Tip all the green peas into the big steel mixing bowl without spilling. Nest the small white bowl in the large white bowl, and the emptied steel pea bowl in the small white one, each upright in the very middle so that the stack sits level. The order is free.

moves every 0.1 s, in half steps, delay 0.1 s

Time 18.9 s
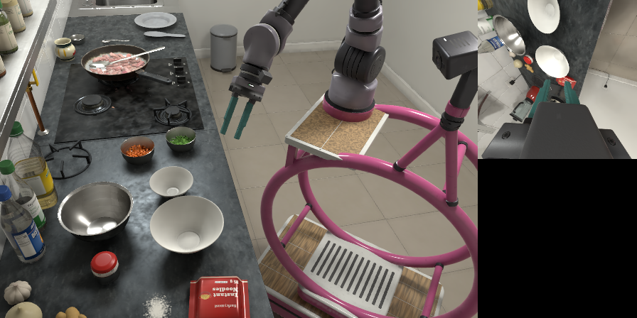C541 R499656452466579448590543507029e583542527

R436570546533504519500
R440574544533504519500
R448578538531506518500
R458582530529506517500
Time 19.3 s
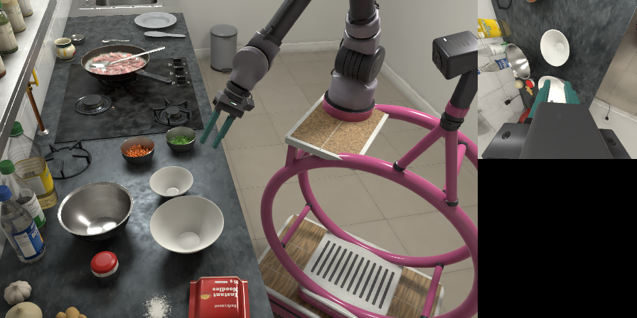C541 R484672462453583469583553516029e575547514

R470576521524504514500
R482568512515502510500
R492550504508502506500
R496530502
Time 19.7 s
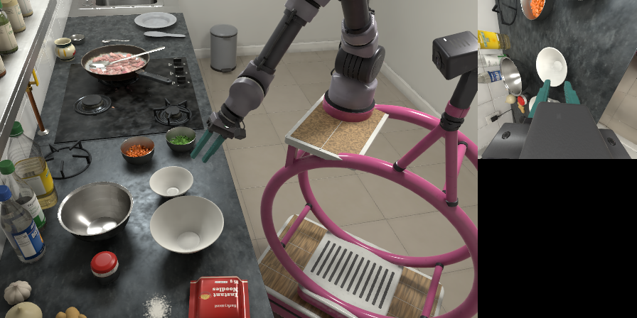C541 R478688466445582483579557522029e566557502

R501514498
R501506503
hold
hold
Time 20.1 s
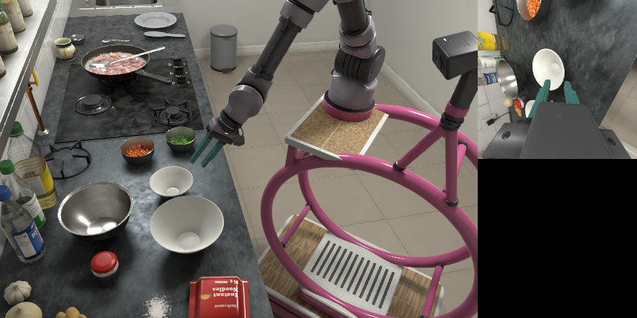C541 R478691466445582484579557523029e562559500

R503498499
hold
hold
R504496501
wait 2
R500500500
R498514499
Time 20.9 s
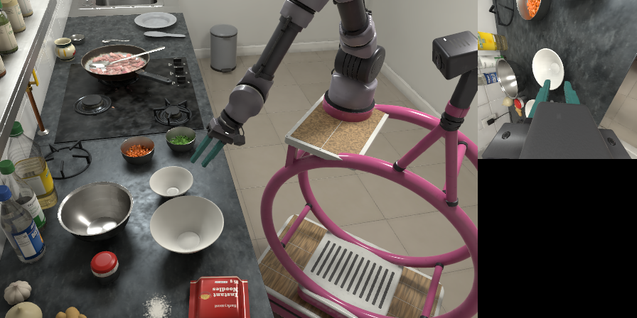C541 R478691466445582484579557523029e562559501

R494532498
R489546498500498500500
R485552497
R485542497
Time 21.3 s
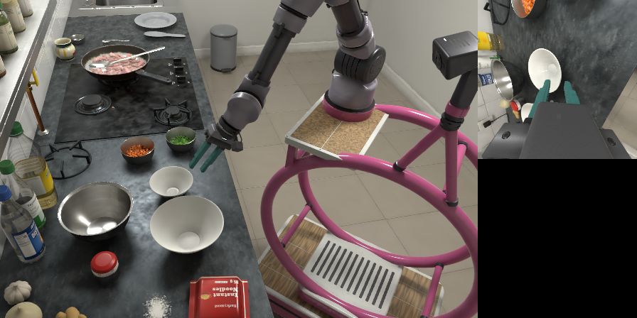C541 R477698465445582484579557523029e555563501

R489528495
R491516496
R494508498
hold
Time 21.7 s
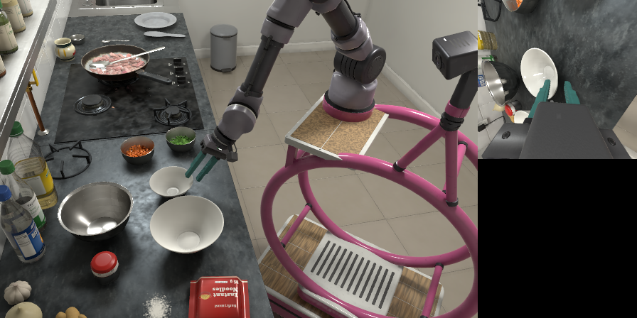C541 R473705465445582484579557524029e548568501

R503498499
hold
hold
R502498501499500502472
hold
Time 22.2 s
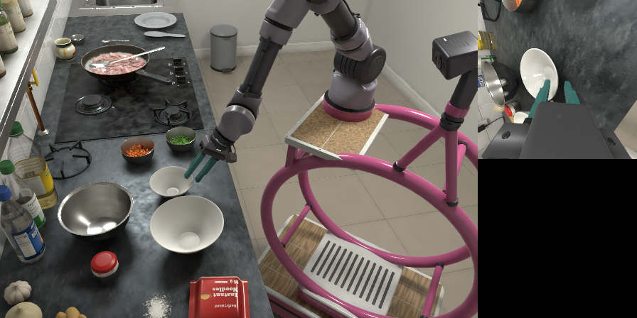C541 R473706464445582484579557524029e547568501

R502498501500500500500
hold
hold
hold
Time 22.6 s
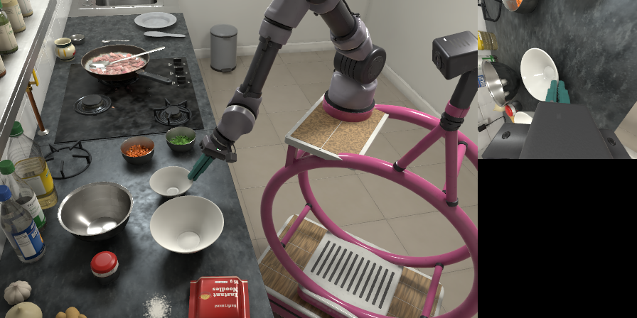C541 R473706465445582483578558523003e547568501

R503494499
R503482499
R503460499
R501436498499498502500
